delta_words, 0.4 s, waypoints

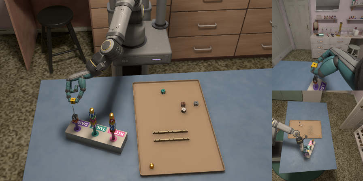R -216 811 753, -15 71 -69, -98 0 22, 5, tips 13 26 104, 13 50 106, 5 38 54. Base. Camera 1852, 0 71 70, 100 0 0

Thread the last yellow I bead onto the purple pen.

R left 3 down 10 cw 1 close 5t501507498i501494498m500500500 B500500500
